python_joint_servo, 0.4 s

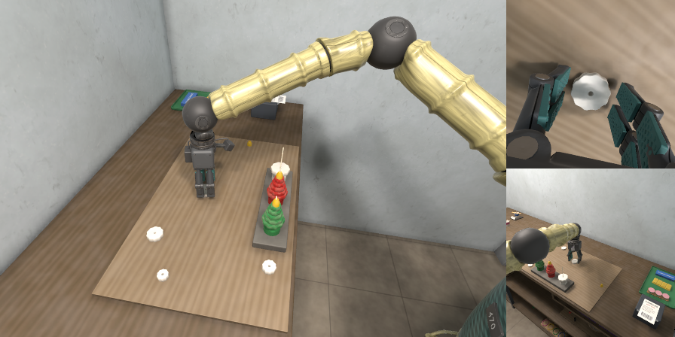R joints 117 23 49 80 -58 -68 11, 876 -126 42, 0 0 -100, -51 86 0, 59. Torso joints 543. Camera 519 374 607, 30 -71 -64, -90 -42 5
arm.servo_j([2.046, 0.406, 0.853, 1.398, -1.013, -1.193, 0.188])
arm.gripper.move(0.059)
torso.move(0.543)

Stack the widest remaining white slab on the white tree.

arm.servo_j([2.037, 0.403, 0.845, 1.401, -1.017, -1.175, 0.191])
